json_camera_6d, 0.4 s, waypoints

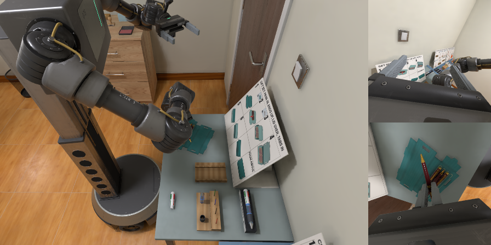R 3 35 1095, 27 56 78, -89 45 -2, 10. L 3 -332 860, 62 62 -48, -79 44 -43, 110. Camera 923, -3 -66 -75
{"right": {"position": [0.003, 0.035, 1.095], "rotation": [0.361, 0.692, -0.625, -0.893, 0.450, -0.017], "gripper": 0.010}, "left": {"position": [0.003, -0.332, 0.860], "rotation": [0.056, -0.642, -0.765, -0.785, 0.445, -0.431], "gripper": 0.110}}

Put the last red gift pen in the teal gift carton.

{"right": {"position": [-0.019, 0.009, 1.130], "rotation": [-0.250, 0.732, -0.633, -0.911, 0.042, 0.409], "gripper": 0.007}, "left": {"position": [0.002, -0.332, 0.860], "rotation": [0.056, -0.643, -0.764, -0.780, 0.450, -0.435], "gripper": 0.110}}
